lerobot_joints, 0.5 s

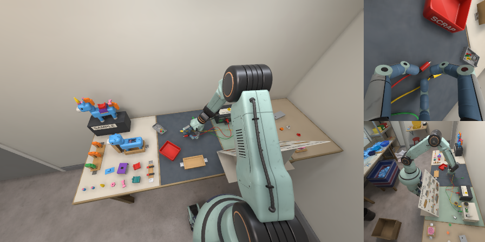R joints 7 48 101 50 43 -82, 483 70 32, -2 51 -86, 84 48 26, 25, tips 0 -20 133, 18 10 133, -18 10 133. Torso joints 305. Base. Camera 45 196 748, 61 -11 -78, -18 -98 0
{"j1.pos": 6.6, "j2.pos": 47.7, "j3.pos": 101.1, "j4.pos": 49.5, "j5.pos": 42.7, "j6.pos": -82.2, "grip.pos": 17, "thumb_x.pos": 0.0, "thumb_y.pos": -20.3, "thumb_z.pos": 132.8, "index_x.pos": 17.6, "index_y.pos": 10.2, "index_z.pos": 132.8, "middle_x.pos": -17.9, "middle_y.pos": 10.4, "middle_z.pos": 132.6, "t1.pos": 305.1, "forward.pos": 0.0, "left.pos": 0.0, "turn_left.pos": 0.0}

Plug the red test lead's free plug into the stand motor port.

{"j1.pos": 6.3, "j2.pos": 48.7, "j3.pos": 100.5, "j4.pos": 49.2, "j5.pos": 42.5, "j6.pos": -81.9, "grip.pos": 18, "thumb_x.pos": 0.0, "thumb_y.pos": -20.7, "thumb_z.pos": 132.7, "index_x.pos": 17.0, "index_y.pos": 9.6, "index_z.pos": 132.6, "middle_x.pos": -17.7, "middle_y.pos": 10.3, "middle_z.pos": 132.4, "t1.pos": 305.1, "forward.pos": 0.1, "left.pos": 0.0, "turn_left.pos": 0.0}
